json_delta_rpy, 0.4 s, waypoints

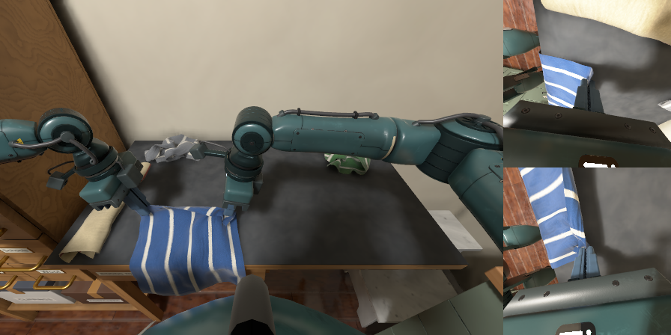R 390 51 915, -1 25 -97, 100 2 -1, 2. L 390 240 917, -1 -25 -97, 100 0 0, 2. Base. Head 0 42. Camera 113 0 1290, 74 0 -67, 0 -100 0

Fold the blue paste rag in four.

{"right": {"position": {"x": 39.6, "y": 0.2, "z": -8.5}, "rotation": {"roll": 0.0, "pitch": 0.1, "yaw": -1.0}, "grip": 0.03}, "left": {"position": {"x": 39.4, "y": 0.5, "z": -8.4}, "rotation": {"roll": -0.4, "pitch": -0.2, "yaw": 0.3}, "grip": 0.03}, "base": {"forward": -0.3, "left": 0.0, "turn_left": 0.0}}
